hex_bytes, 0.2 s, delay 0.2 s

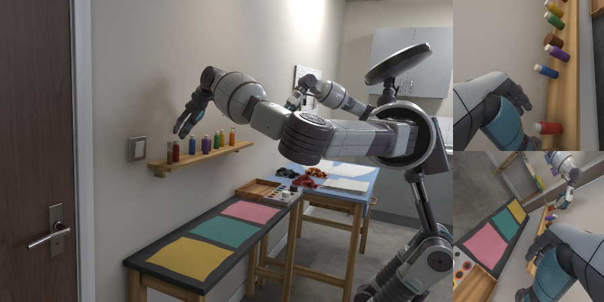R 335 175 1913, -37 91 20, -47 0 -89, 58, tips 21 18 153, 30 97 154, 6 97 154. L -160 194 1301, -47 87 -15, 30 0 -96, 55, tips 22 -20 153, 30 -96 155, 5 -95 155. Base. Camera 1437, 1 19 98, 100 -6 0

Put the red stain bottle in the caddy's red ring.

80080080080080080081480080080080080080080080080081780487F800800800A3380080080080081180080080D800800800800
